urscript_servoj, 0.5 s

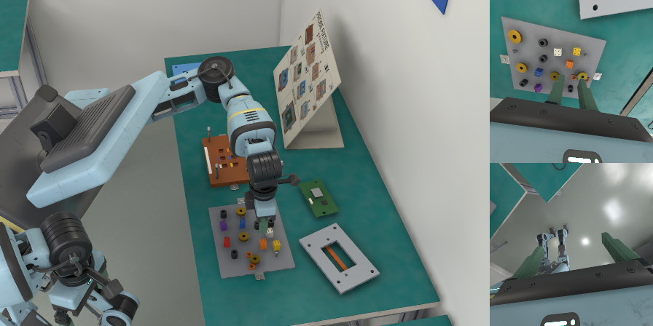R joints 29 131 36 121 142 -91 46, 328 -281 347, 0 0 -100, 0 -100 0, 110. L joints 138 40 -109 99 102 -80 82, 529 207 112, 0 0 -100, 43 -90 0, 26. Torso joints 362. Base. Camera 785 -789 1337, -21 68 -70, 96 29 0
servoj([0.5005, 2.2933, 0.6352, 2.1128, 2.4721, -1.5906, 0.8082]) # right
rq_move(0) # right
servoj([2.4049, 0.6964, -1.9079, 1.7319, 1.7858, -1.3998, 1.4264]) # left
rq_move(194) # left
set_torso([0.362])
set_base([0.000, 0.000, 0.0000])

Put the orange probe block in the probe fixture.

servoj([2.3206, 0.7119, -1.9326, 1.7301, 1.7110, -1.3321, 1.4442]) # left
set_base([0.000, 0.000, 0.0001])
